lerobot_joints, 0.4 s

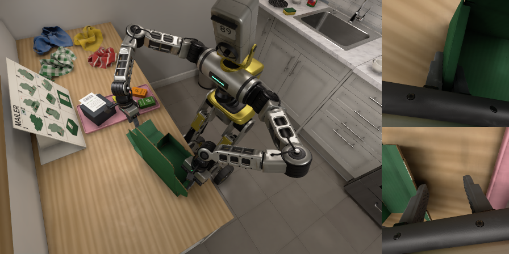R joints 109 43 -119 94 -67 66 40, 475 -182 40, -1 21 -98, 4 -98 -21, 53. L joints 109 52 -121 118 -113 62 76, 473 222 24, 43 3 -90, 6 -100 0, 9. Torso joints 358. Base. Camera 700 410 864, -43 -39 -81, -75 66 7
{"right_j1.pos": 109.3, "right_j2.pos": 42.8, "right_j3.pos": -118.9, "right_j4.pos": 94.3, "right_j5.pos": -67.1, "right_j6.pos": 65.9, "right_j7.pos": 40.5, "right_grip.pos": 48, "left_j1.pos": 109.2, "left_j2.pos": 52.3, "left_j3.pos": -121.3, "left_j4.pos": 117.9, "left_j5.pos": -113.3, "left_j6.pos": 62.0, "left_j7.pos": 75.8, "left_grip.pos": 9, "t1.pos": 357.6, "forward.pos": 0.0, "left.pos": 0.0, "turn_left.pos": 0.0}

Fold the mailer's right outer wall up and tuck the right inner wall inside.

{"right_j1.pos": 103.0, "right_j2.pos": 46.1, "right_j3.pos": -112.1, "right_j4.pos": 96.6, "right_j5.pos": -60.1, "right_j6.pos": 55.7, "right_j7.pos": 36.8, "right_grip.pos": 50, "left_j1.pos": 108.4, "left_j2.pos": 52.4, "left_j3.pos": -121.8, "left_j4.pos": 118.8, "left_j5.pos": -117.3, "left_j6.pos": 61.3, "left_j7.pos": 78.6, "left_grip.pos": 7, "t1.pos": 356.9, "forward.pos": 0.0, "left.pos": 0.1, "turn_left.pos": 0.0}
